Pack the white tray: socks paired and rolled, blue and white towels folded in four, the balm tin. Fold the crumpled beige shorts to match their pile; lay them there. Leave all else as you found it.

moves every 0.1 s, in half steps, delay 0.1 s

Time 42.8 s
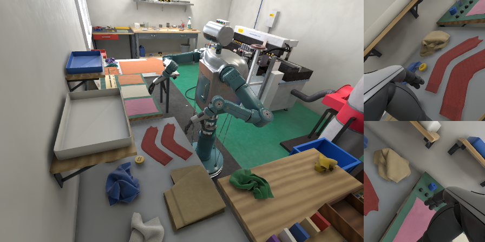C537 R465656544500600500404500473096t515488623i521606624m504606625e478619623 L531667452500600500596500527096t515512623i521394624m504394625e625637452

hold
B501504501
B502513503
B504525506
B507537509
B509546511
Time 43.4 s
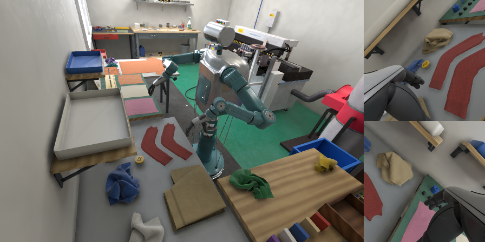C537 R467656532500600500404500471096t515488623i521606624m504606625e478619611 L534667441500600500596500529096t515512623i521394624m504394625e628637442

B510554512
B510559514
B510560515
B510559514
B510556513
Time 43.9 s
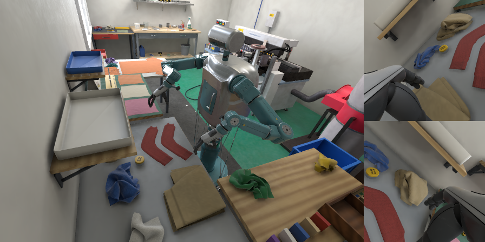C537 R473656493500600500406500466096t515488623i521606624m504606625e480619573 L545667406500600500594500534096t515512623i521394624m504394625e638637412

B509551512
B508542510
B506532508
B504520505
B501508502
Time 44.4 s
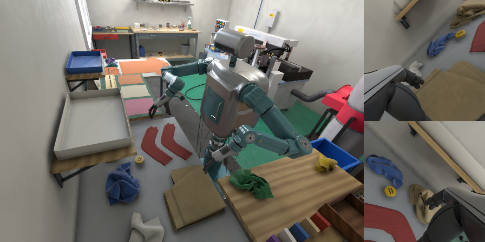C537 R478656467500600500407500463096t515488623i521606624m504606625e482619547 L553667382500600500593500537096t515512623i521394624m504394625e646637393

hold
hold
hold
hold
hold
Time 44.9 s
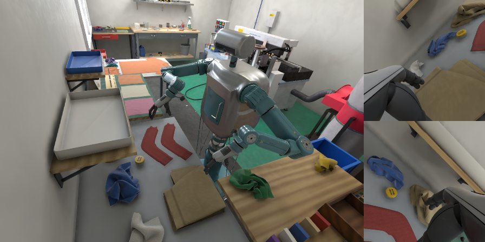C537 R478656468500600500407500463096t515488623i521606624m504606625e482619548 L553667383500600500593500537096t515512623i521394624m504394625e646637393

hold
R496510508t500502501i500498501m500498500 L488506510t500498501i500502501m500502500
R493518514500502500500t500507501i500493501m500492500 L476514518500498500500t500493501i500507501m500508500
R490526521t500511501i500489501m500488500 L467520527500496500500t500489501i500511501m500512500
R489530524500502500500t500512500i500487500m500488500 L462522533500496500500t500488500i500513500m500512500
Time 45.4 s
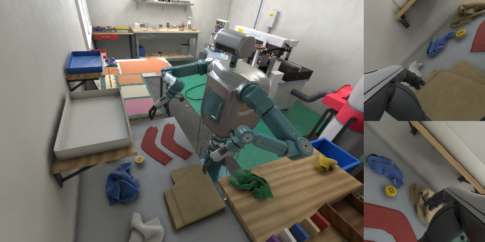C537 R477658470500600500407500464092t515493624i521600626m504601625e482620549 L550669385500600500592500538093t515507624i521400626m504399625e644637391

R489534527500504500500t500512500i500489500m500488500 L457524536500496500500t500488500i500511500m500512500
R487536528500504500500t500512500i500489500m500488500 L453528538500496500500t500488500i500511500m500512500
R485540532500504500500t500514500i500488500m500488500 L450530540501496502500t500486500i500512500m500512500
R483542533500504500500t500513500i500489500m500488500 L448532541501496502500t500487500i500511500m500512500
R484544534500504500500t500503500i500499500m500499500 L444534546500496500500t500497500i500501500m500501500
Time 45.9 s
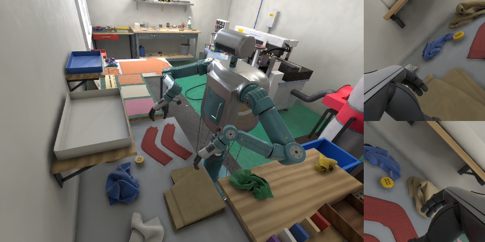C537 R473669478500600500406500467049t515515624i521579626m504580625e484625559 L536677396500600500591500542049t515485624i521421626m504420625e627640382

R483546535500504500500t501512498i500492499m500496499 L442536550500494500500t501488498i500508499m500504499
R484548537500504500500t500501500i500496500m500496500e508512538 L439536552t500499500i500504500m500504500
R482546538500504500500t500501500i500498500m500498500e510510537 L439536552501496502500t500499500i500502500m500502500
R482546538500504500500t500511498i500492498m500495499e512512536 L439536550500494500500t500489498i500508498m500505499
R482548538500504500500t499500500i500501500m500499500e513514534 L439536550500494500500t499500500i501500500m500501500
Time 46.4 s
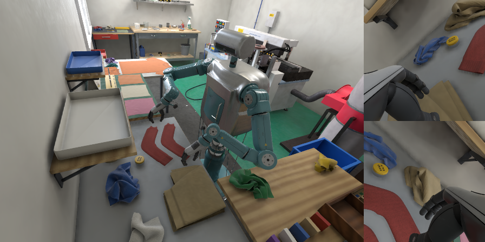C537 R468681488500600500405500470037t516522624i521573625m504575625e487629569 L520687409500600500588500547037t516478624i521427625m504425625e606659392

R484548537500506500500t500505500i500496500m500497500e514514532 L440536551500496500500t500495500i500504500m500503500
R483546535t500494501i500504501m500501501e514512529 L440534551501496502500t500506501i500496501m500499501
R483544535500504500500e514510529 L443534547499494503500
R484544534498504501500e512510526 L445532544
R485540532498504501500 L448530541500496500500
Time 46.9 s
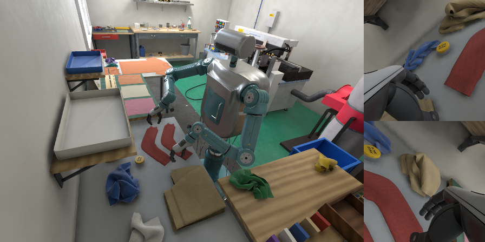C537 R464694497500600500403500474039t515520624i521574625m504574625e490632576 L504696422500600500586500551039t515480624i521426625m504426625e590667405

R487538530500504500500 L452530539500496500500
R489534527 L457526536500496500500
R489532524500502500500 L462524533501496502500
R490528521500504500500 L467520529
R491522518 L472516523500498500500
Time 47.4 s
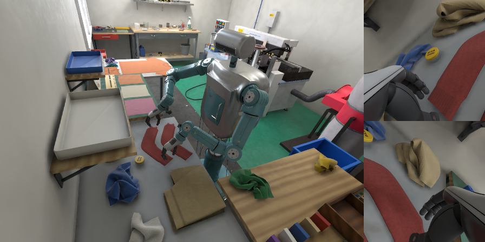C537 R460703504500600500403500477039t515520624i521574625m504574626e493635581 L493703432500600500584500554039t515480624i521426625m504426625e579670415

R495512511 L484510513
hold
L500500500
hold
R500500500
R500504500 L500504500
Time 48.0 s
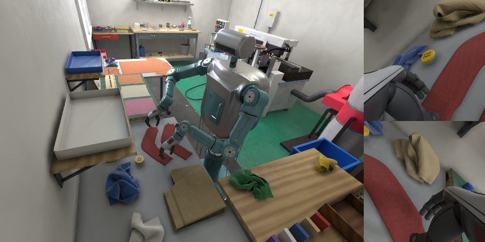C537 R460704506500600500403500478039t515520624i521574625m504574626e493635581 L491704433501600500584500554039t515480624i521426625m504426625e577670417

R500510500 L500510500
R500514500 L500514500
R500516500 L500516500
R502516499 L500518500
R502518499 L500518500
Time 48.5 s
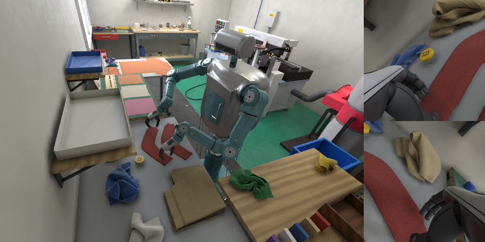C537 R460707506500600500403500478039t515520624i521574625m504574626e494637581 L491708433501600500584499554039t515480624i521426625m504426625e578670418

R500518500 L500518500
R500518500 L500516500
R500514500 L500514500
R500512500 L500512500
hold
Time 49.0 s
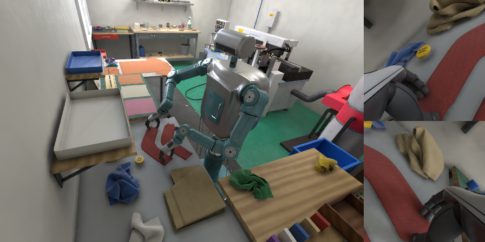C537 R460712506500600500403500477039t515520624i521574625m504574626e495639580 L491712433501600500584500554039t515480624i521426625m504426625e579671418

hold
hold
R500504500 L500504500
R500506500 L500508500i500499500
R500506500 L500508500500500500500
hold
